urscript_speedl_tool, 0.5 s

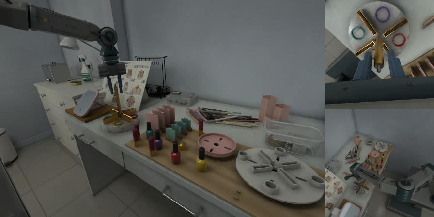R -222 182 697, 1 100 0, 96 -1 28, 28. Base. Camera 349, -2 37 93, 100 7 0

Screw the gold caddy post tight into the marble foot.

speedl(in_tool([-0.001, -0.001, 0.000, 0.00, 0.01, -1.99]), a=5)
rq_move(190)
set_base([0.000, 0.000, 0.000])
